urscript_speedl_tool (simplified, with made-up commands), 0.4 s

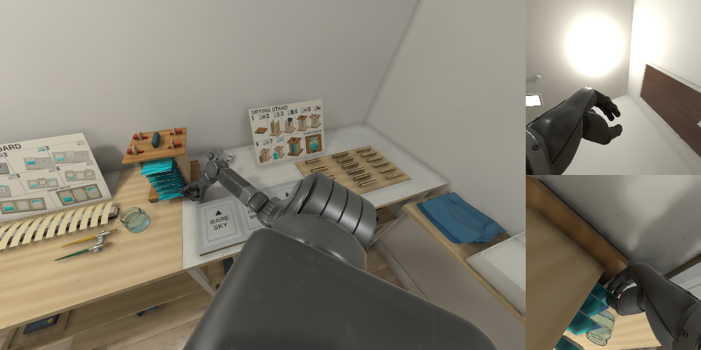R -356 614 487, -96 17 -23, 14 98 16, 0, tips 15 40 124, 24 53 125, 6 51 125, -10 43 57, -21 40 52. L -639 463 -353, -96 0 28, -4 99 -15, 13, tips 15 -33 124, 24 -61 126, 6 -61 125, -10 -40 66, -22 -39 60. Base. Head -63 46. Camera 667, 0 72 70, 100 0 0

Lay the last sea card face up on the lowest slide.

right: speedl(in_tool([0.002, 0.002, 0.000, -0.02, 0.00, 0.00]), a=5)
right: rq_move(255)
right: set_thumb([0.000, -0.008, 0.003])
right: set_index([0.000, 0.003, 0.001])
right: set_middle([-0.001, 0.003, 0.001])
right: set_ring([0.000, 0.000, 0.000])
right: set_little([0.000, 0.000, 0.000])
left: speedl(in_tool([-0.001, 0.000, -0.001, 0.00, 0.00, 0.00]), a=5)
left: rq_move(221)
left: set_thumb([0.000, 0.000, 0.000])
left: set_index([0.000, 0.000, 0.000])
left: set_middle([0.000, 0.000, 0.000])
left: set_ring([0.000, 0.000, 0.000])
left: set_little([0.000, 0.000, 0.000])
set_base([0.000, 0.000, 0.000])
set_head([0.00, 0.00])
